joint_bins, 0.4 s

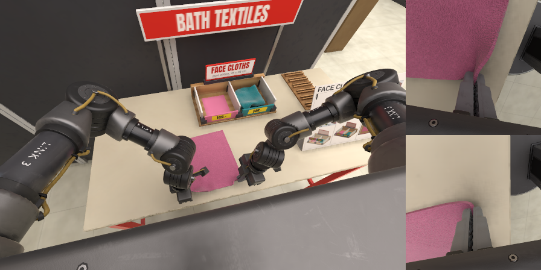R joints 70 43 -123 125 -39 -32 63, 301 -212 25, -1 26 -97, -100 -3 0, 2. L joints 76 -7 -125 110 -63 -24 117, 294 20 27, 0 0 -100, -100 -2 0, 3. Torso joints 859. Base. Head -12 58. Camera 117 -15 721, 52 -11 -85, -21 -98 0

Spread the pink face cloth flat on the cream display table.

128 128 128 128 128 128 128 84 128 128 128 128 128 128 128 83 128 128 128 128 128 128
